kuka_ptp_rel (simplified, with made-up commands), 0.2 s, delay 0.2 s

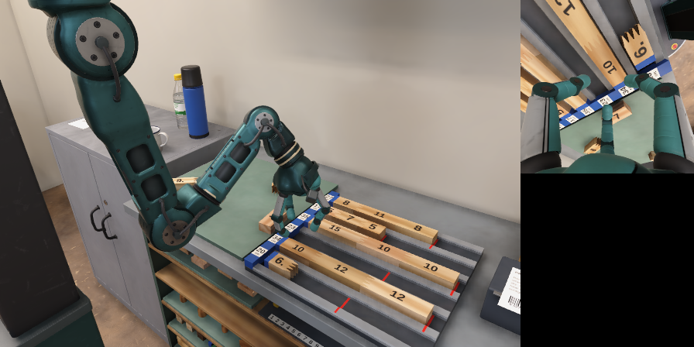R joints 15 3 128 -30 -100 -145, 376 -137 87, 0 0 -100, -44 90 0, 58, tips 0 -37 152, 32 19 153, -32 19 152. Torso joints 737. Base. Camera -180 -561 579, 64 61 -46, 67 -74 -5

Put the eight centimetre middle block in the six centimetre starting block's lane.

PTP_REL {A1 -6.20, A2 6.28, A3 -9.79, A4 -2.89, A5 -0.43, A6 6.66}
GRIP(58.5)
